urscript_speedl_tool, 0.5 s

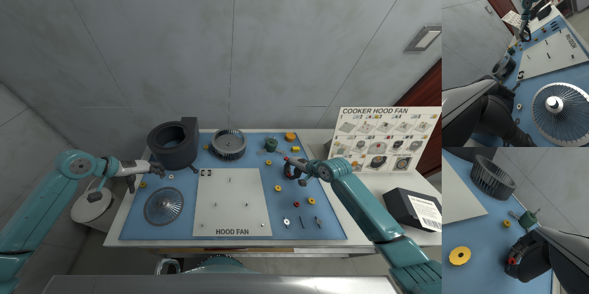R 310 583 345, 0 100 0, -21 0 98, 12, tips 15 33 124, 24 58 125, 6 61 125. L -274 501 267, 0 100 0, -78 0 -62, 96, tips 15 12 123, 21 -106 124, 4 -106 125. Base. Head 0 49. Camera 1405, 0 75 66, 100 0 0

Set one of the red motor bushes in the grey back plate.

speedl(in_tool([0.150, -0.060, -0.090, 0.00, 0.00, 0.00]), a=5) # right
rq_move(255) # right
set_thumb([0.001, 0.003, 0.000]) # right
set_index([0.000, 0.000, 0.000]) # right
set_middle([-0.001, -0.002, 0.000]) # right
speedl(in_tool([0.000, 0.000, 0.000, 0.00, 0.00, 0.00]), a=5) # left
rq_move(0) # left
set_thumb([0.000, 0.000, 0.000]) # left
set_index([0.000, 0.000, 0.000]) # left
set_middle([0.000, 0.000, 0.000]) # left
set_base([0.000, 0.000, 0.000])
set_head([0.00, 0.00])
